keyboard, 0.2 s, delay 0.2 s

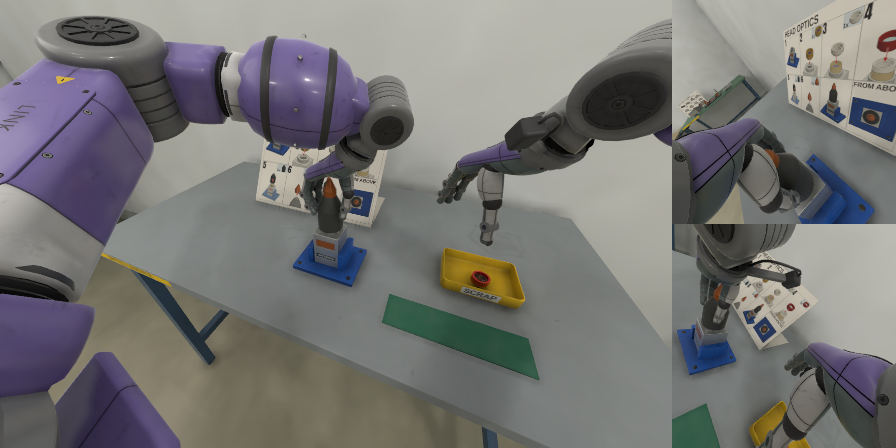R 212 210 311, 0 100 0, -14 0 99, 96, tips 15 -12 123, 21 106 124, 4 107 125, -13 107 121. L -11 253 399, 0 100 0, 80 0 -60, 46, tips 14 -17 124, 20 -78 125, 4 -77 125, -12 -70 122. Base. Camera 1226, 0 59 81, 100 0 0

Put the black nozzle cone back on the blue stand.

R> w1 L> w1 e24 l1 x15
